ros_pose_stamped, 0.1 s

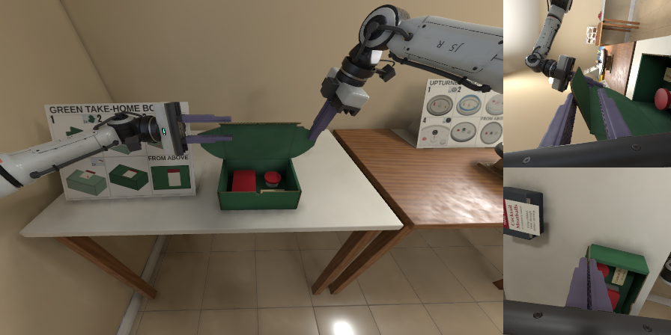R 614 -157 192, 19 23 -95, -98 -7 -21, 2. L 547 87 240, 7 -100 0, -25 -2 -97, 36. Base. Head 3 40. Camera 155 4 443, 76 4 -64, 5 -100 0
right_pose: {position: {x: 0.6138, y: -0.1566, z: 0.1916}, orientation: {x: -0.731, y: 0.665, z: 0.009, w: 0.151}}
right_gripper: {position: 0.0019}
left_pose: {position: {x: 0.5474, y: 0.0871, z: 0.2403}, orientation: {x: 0.114, y: -0.697, z: 0.705, w: 0.063}}
left_gripper: {position: 0.0359}
base: {forward: 0.0000, left: 0.0000, turn_left: 0.000}
head: {pan: 0.051, tilt: 0.700}

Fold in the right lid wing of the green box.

right_pose: {position: {x: 0.6137, y: -0.1564, z: 0.1914}, orientation: {x: -0.732, y: 0.664, z: 0.009, w: 0.152}}
right_gripper: {position: 0.0000}
left_pose: {position: {x: 0.5504, y: 0.0872, z: 0.2494}, orientation: {x: 0.190, y: -0.682, z: 0.692, w: 0.139}}
base: {forward: 0.0001, left: 0.0000, turn_left: 0.000}
head: {pan: 0.049, tilt: 0.700}
